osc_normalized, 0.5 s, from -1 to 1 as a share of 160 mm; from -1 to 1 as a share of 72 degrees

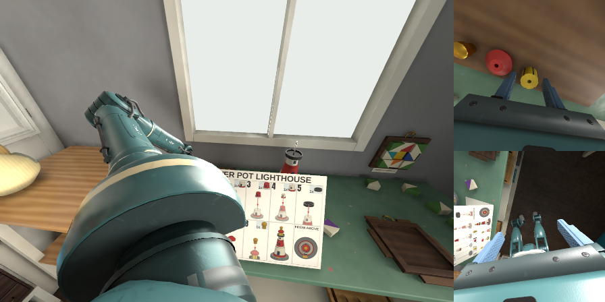R 403 -105 442, 0 0 -100, 0 -100 0, 110. L 127 655 44, -1 -1 -100, 92 -40 0, 53. Base. Head 65 31. Camera 67 82 582, 36 78 -52, 91 -42 0

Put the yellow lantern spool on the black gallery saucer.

[0.000, 0.000, 0.000, 0.000, 0.000, 0.000, -1.00, 0.000, 0.002, -0.067, 0.000, 0.000, 0.000, 0.13, 0.000, 0.000, 0.000, 0.000, 0.000]
